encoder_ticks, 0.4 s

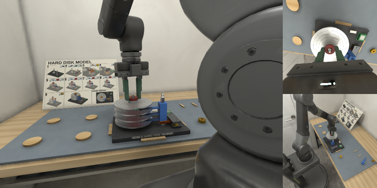R joints -16 28 105 0 47 10, 452 42 132, 0 0 -100, 9 -100 0, 35. Torso joints 476. Base. Camera -23 175 261, 92 -32 -24, -34 -94 -3
1872,2371,3240,2048,2580,2163,35,476,0,0,2048

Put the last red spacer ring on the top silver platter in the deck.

1871,2364,3238,2048,2590,2165,50,476,0,0,2048
